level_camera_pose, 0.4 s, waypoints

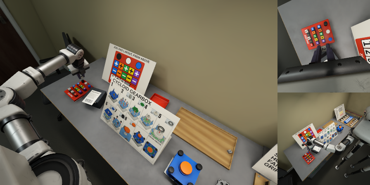R -375 559 649, -23 94 24, 71 0 70, 17. Base. Camera 727, 2 74 67, 100 -2 0
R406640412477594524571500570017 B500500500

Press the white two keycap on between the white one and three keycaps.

R384655411474594522565500576009
